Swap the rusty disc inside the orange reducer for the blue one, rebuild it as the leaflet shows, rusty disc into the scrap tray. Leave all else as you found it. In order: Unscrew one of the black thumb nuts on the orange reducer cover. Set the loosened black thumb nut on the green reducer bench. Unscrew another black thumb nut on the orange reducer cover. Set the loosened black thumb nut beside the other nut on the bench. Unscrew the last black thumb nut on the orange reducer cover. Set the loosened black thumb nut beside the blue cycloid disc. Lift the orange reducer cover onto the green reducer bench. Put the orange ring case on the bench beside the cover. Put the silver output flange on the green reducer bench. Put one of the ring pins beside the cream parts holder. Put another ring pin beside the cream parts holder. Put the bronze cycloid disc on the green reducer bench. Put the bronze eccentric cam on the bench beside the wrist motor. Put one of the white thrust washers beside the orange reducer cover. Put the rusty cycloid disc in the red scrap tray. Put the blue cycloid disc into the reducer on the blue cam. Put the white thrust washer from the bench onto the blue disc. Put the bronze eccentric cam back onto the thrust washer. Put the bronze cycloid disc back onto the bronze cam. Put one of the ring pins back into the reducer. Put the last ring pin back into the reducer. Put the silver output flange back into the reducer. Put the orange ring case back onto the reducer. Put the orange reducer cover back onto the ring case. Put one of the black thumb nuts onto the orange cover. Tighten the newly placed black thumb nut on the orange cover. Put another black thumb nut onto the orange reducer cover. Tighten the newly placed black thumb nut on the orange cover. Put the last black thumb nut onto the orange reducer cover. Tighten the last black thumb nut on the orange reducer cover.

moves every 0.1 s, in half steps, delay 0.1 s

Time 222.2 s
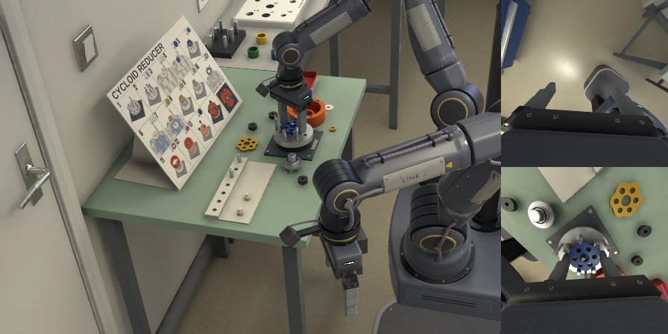C537 R500783658500600500434500575056e569688670 L514748482500600500482500598110e590681501

R502502499
R502504499
R502504499498500501500
R502504499
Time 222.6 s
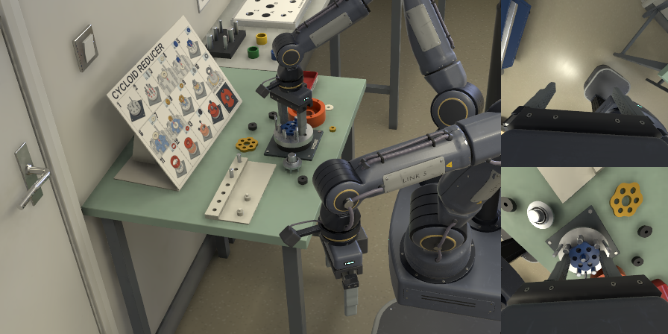C537 R500784658500600499434500575056e569689670 L514748482500600500482500598110e590681501

R502504499499500498500
R502504499
hold
R502506499
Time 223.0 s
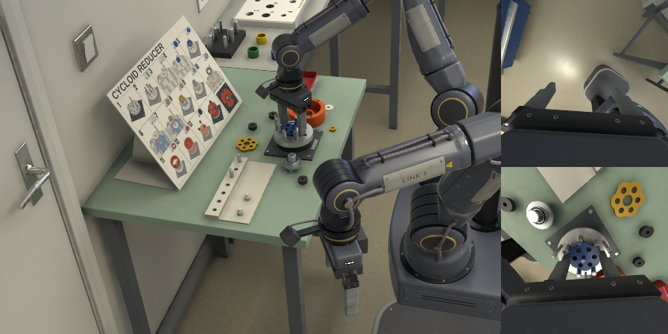C537 R500784658500600499434501575056e568689670 L514748482500600500482500598110e590681501

hold
R502504499
hold
R503502501
R502498499500500500500
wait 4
